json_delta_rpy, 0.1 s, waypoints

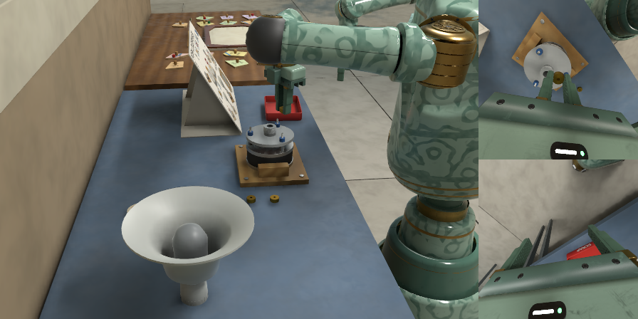R 353 -434 136, 0 0 -100, 0 100 0, 110. L 427 31 178, 1 -1 -100, -82 57 -1, 19. Base. Camera 86 1215 688, 32 -82 -47, -93 -36 -1

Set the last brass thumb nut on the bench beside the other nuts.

{"right": {"position": {"x": -0.1, "y": 0.6, "z": 0.3}, "rotation": {"roll": 0.0, "pitch": 0.0, "yaw": -0.2}}, "left": {"position": {"x": -19.6, "y": 31.3, "z": 0.0}, "rotation": {"roll": 0.4, "pitch": 0.6, "yaw": 0.5}, "grip": 0.00}, "base": {"forward": 0.1, "left": 0.0, "turn_left": 0.0}}
